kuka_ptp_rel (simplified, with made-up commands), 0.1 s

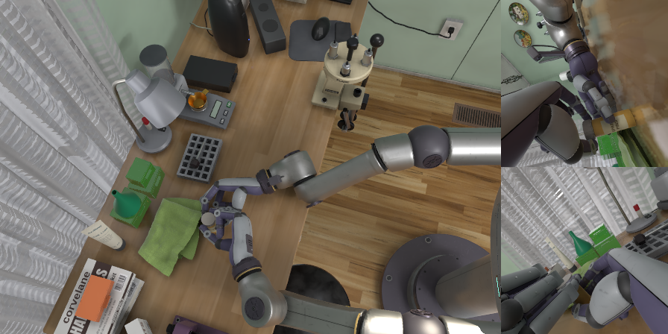R joints -12 81 46 -38 -20 92, 849 54 40, 36 89 -27, 93 -37 4, 22, tips 17 31 137, 24 70 137, 6 69 137, -11 28 71. L joints 3 76 41 -98 -50 -10, 847 62 82, 91 -30 -28, 26 95 -18, 8, tips 16 -27 137, 24 -71 139, 5 -31 80, -11 -28 70. Camera 632 315 1025, 14 -39 -91, -98 -18 -7

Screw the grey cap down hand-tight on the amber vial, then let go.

R: PTP_REL {A1 0.00, A2 -0.05, A3 0.08, A4 0.07, A5 -0.04, A6 -0.07}
R: GRIP(7.9)
L: PTP_REL {A1 -1.73, A2 -3.72, A3 8.67, A4 8.20, A5 4.65, A6 -8.01}
L: GRIP(10.2)
L: SET_index({index_x 0.2, index_y -1.6, index_z 0.4})
